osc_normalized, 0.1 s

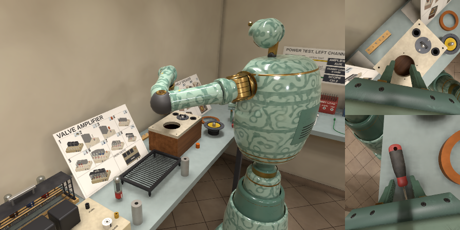R 407 -266 18, -19 29 -94, 82 57 0, 40. L 447 290 249, 27 -23 -93, -64 -77 0, 40. Base. Camera -531 1053 735, 71 -58 -40, -63 -78 0

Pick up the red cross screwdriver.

[0.000, 0.002, -0.003, 0.000, 0.000, 0.000, 0.27, 0.000, 0.000, 0.000, 0.000, 0.000, 0.000, 0.27, 0.000, 0.000, 0.000]
